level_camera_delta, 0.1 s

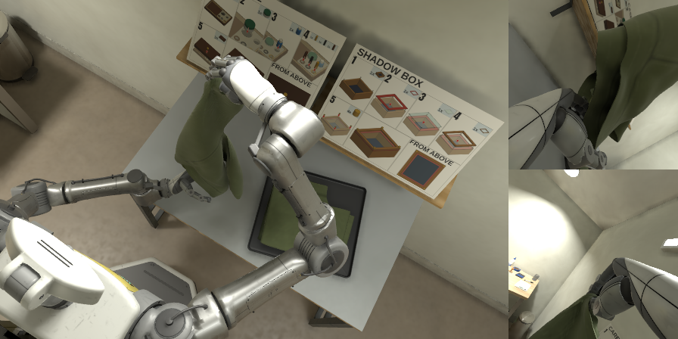R -20 820 498, -50 70 51, -49 -71 50, 0, tips 18 47 133, 23 60 136, 6 58 135, -11 51 131. L -27 1355 419, 87 -17 -45, -46 -1 -89, 68, tips 12 -10 134, 24 -93 135, 6 -95 135, -11 -94 131. Base. Camera 2322, 7 94 34, 100 -8 0

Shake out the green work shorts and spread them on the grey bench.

R500499500500500500500t503527487i498478491m499492496r500500500 L503500498500500500493t501496500i500503500m500505500r500503500
